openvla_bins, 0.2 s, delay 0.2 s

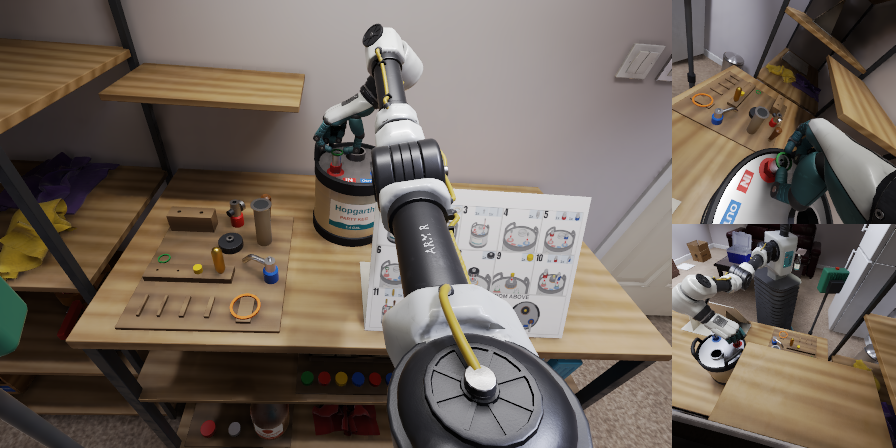R 2 -160 753, -12 81 58, -99 -11 -5, 12, tips 17 28 106, 17 66 108, 6 43 69, -10 41 61, -21 40 55. Base. Head -56 38. Camera 609, 7 -75 -65

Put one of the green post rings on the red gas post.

127 130 129 128 128 128 26 128 128 128 128 128 128 128 128 128 128 128 128 128 128 128 128 128 128 128 128
